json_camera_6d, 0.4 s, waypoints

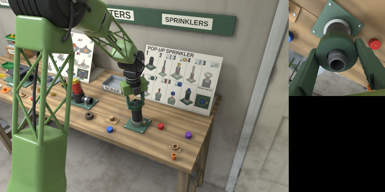R -40 46 1067, 6 80 60, 93 -26 26, 57. Base. Camera 799, -6 -80 -60
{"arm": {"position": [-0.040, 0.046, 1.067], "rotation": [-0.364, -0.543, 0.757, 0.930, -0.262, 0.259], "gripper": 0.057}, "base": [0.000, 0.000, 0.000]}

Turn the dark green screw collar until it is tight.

{"arm": {"position": [-0.039, 0.047, 1.066], "rotation": [0.192, -0.599, 0.777, 0.980, 0.072, -0.187], "gripper": 0.068}, "base": [0.000, 0.000, 0.000]}
